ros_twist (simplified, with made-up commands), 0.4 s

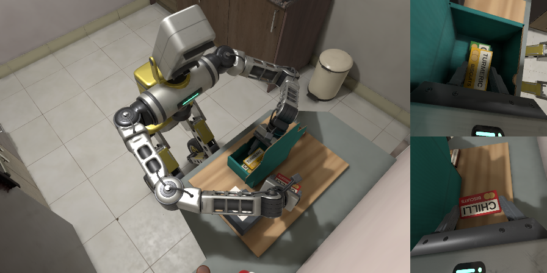R 542 47 91, -13 70 -70, 99 17 -1, 89. L 387 82 47, -2 -57 -82, -100 4 0, 48. Base. Camera 657 -406 1025, -41 35 -84, 68 73 -3

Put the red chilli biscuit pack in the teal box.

right_twist: {linear: {x: -0.002, y: -0.081, z: 0.033}, angular: {x: 0.00, y: 0.00, z: -0.16}}
right_gripper: {position: 0.087}
left_twist: {linear: {x: -0.001, y: 0.001, z: 0.000}, angular: {x: 0.00, y: 0.00, z: 0.00}}
left_gripper: {position: 0.062}
cmd_vel: {linear: {x: 0.000, y: 0.000}, angular: {z: 0.000}}
